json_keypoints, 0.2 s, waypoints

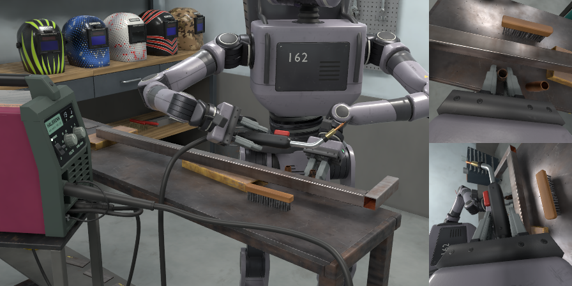R 491 -209 155, -7 91 -42, 46 -34 -82, 36. L 479 -66 28, 56 -45 -70, -63 -77 0, 20. Camera 1761 -393 568, -95 6 -31, 6 100 0
{"right": {"points": [499.9, -317.9, 205.2, 478.5, -199.6, 178.3, 504.2, -218.8, 132.1]}, "left": {"points": [412.2, -11.9, 111.6, 466.2, -81.9, 28.0, 491.7, -50.9, 28.2]}}

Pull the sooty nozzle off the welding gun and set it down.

{"right": {"points": [495.1, -316.4, 206.1, 485.8, -203.9, 164.2, 494.4, -211.2, 147.7]}, "left": {"points": [411.6, -11.5, 104.2, 472.2, -73.8, 20.8, 484.9, -58.3, 20.9]}}
